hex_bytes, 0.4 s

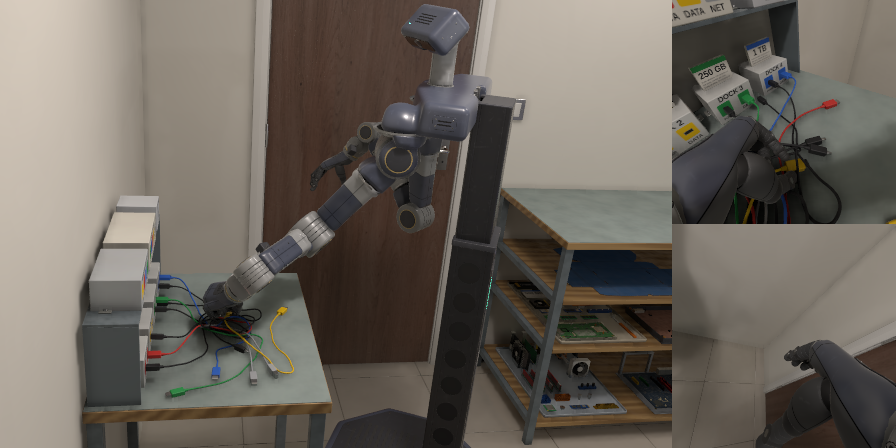R 33 700 2129, 0 100 0, -95 0 30, 96, tips 15 -12 123, 21 106 124, 4 106 125, -13 107 122, -28 104 102. L -197 808 1461, 16 88 45, 94 0 -34, 5, tips 15 -34 124, 15 -63 125, 6 -44 67, -10 -41 60, -22 -41 54. Base. Camera 834, 3 36 93, 100 -8 0

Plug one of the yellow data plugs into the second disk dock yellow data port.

800800800800800800000800800800800800800800800800800800800800800800800800800800800800EC67FE83D8087FF7D48038018078218057FB8177FA80181A800800800
